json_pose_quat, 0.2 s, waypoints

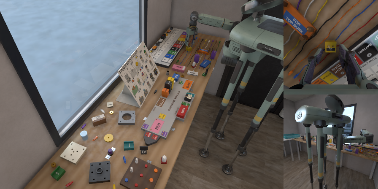R 685 -162 876, 0 0 -100, 42 91 0, 49. Base. Camera -239 1324 1814, 53 -50 -69, -69 -72 0
{"arm": {"position": [0.685, -0.162, 0.876], "rotation": [0.000, 0.216, 0.976, 0.000], "gripper": 0.049}, "base": [0.000, 0.000, 0.000]}

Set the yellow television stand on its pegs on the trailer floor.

{"arm": {"position": [0.685, -0.162, 0.850]}}
